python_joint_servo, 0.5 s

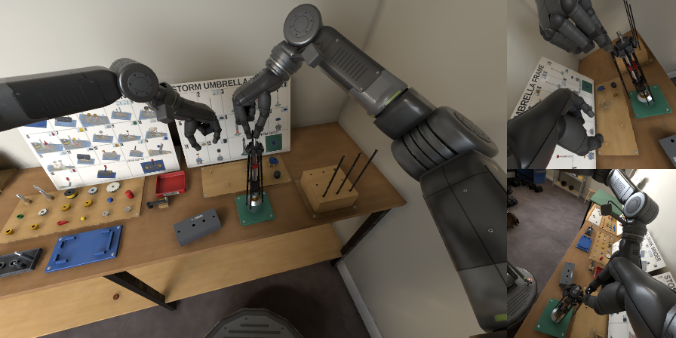R joints 92 14 -66 63 114 -91 -41, 493 15 292, -22 0 -98, -16 99 4, 0, tips 16 38 125, 16 52 126, 7 45 66, -10 41 59, -22 41 53. L joints 111 45 -108 94 109 -46 -12, 537 140 222, 0 -1 -100, -57 82 -1, 20, tips 15 -22 124, 15 -71 125, 6 -44 75, -10 -41 66, -21 -39 59. Torso joints 256. Base. Head 1 44. Camera 112 3 593, 67 1 -74, 2 -100 0
right.servo_j([1.602, 0.237, -1.147, 1.102, 1.987, -1.593, -0.724])
right.gripper.move(0.000)
right.move_thumb(0.016, 0.038, 0.125)
right.move_index(0.016, 0.052, 0.126)
right.move_middle(0.007, 0.045, 0.066)
right.move_ring(-0.010, 0.041, 0.059)
right.move_little(-0.022, 0.041, 0.053)
left.servo_j([1.944, 0.783, -1.890, 1.647, 1.897, -0.811, -0.202])
left.gripper.move(0.020)
left.move_thumb(0.015, -0.022, 0.124)
left.move_index(0.015, -0.071, 0.125)
left.move_middle(0.006, -0.044, 0.075)
left.move_ring(-0.010, -0.041, 0.066)
left.move_little(-0.021, -0.039, 0.059)
torso.move(0.256)
base.move(0.000, 0.000, 0.000)
head.move(0.019, 0.766)

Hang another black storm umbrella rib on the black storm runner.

right.servo_j([1.596, 0.251, -1.143, 1.122, 1.989, -1.593, -0.718])
right.move_thumb(0.017, 0.044, 0.123)
right.move_index(0.017, 0.046, 0.124)
right.move_ring(-0.010, 0.041, 0.060)
right.move_little(-0.021, 0.041, 0.053)
left.move_thumb(0.015, -0.021, 0.125)
left.move_middle(0.006, -0.043, 0.074)
left.move_ring(-0.010, -0.041, 0.067)
head.move(0.017, 0.765)
